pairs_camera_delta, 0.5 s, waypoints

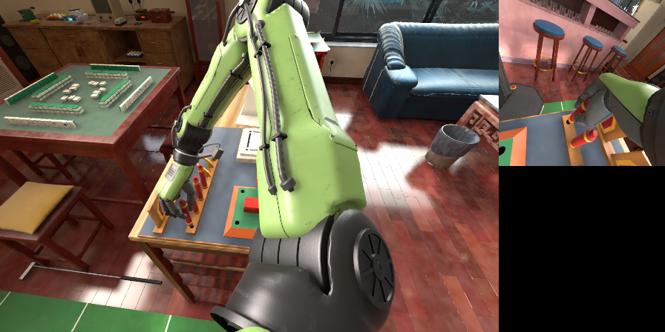R -173 119 585, 11 77 63, -69 51 -51, 11, tips 15 32 125, 24 58 126, 6 59 125, -10 40 62. Base. Head -62 46. Camera 608, -1 -70 -72

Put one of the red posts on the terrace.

position x=+5 y=-117 z=-49 rotation rx=-11.9 ry=+8.5 rz=-6.5 grip=-11 thumb thumb_x=+1 thumb_y=+7 thumb_z=-2 index index_x=-1 index_y=-4 index_z=-1 middle middle_x=+0 middle_y=-2 middle_z=-1 ring ring_x=+0 ring_y=+1 ring_z=-1 | base forward=+0 left=+0 turn_left=+0.0
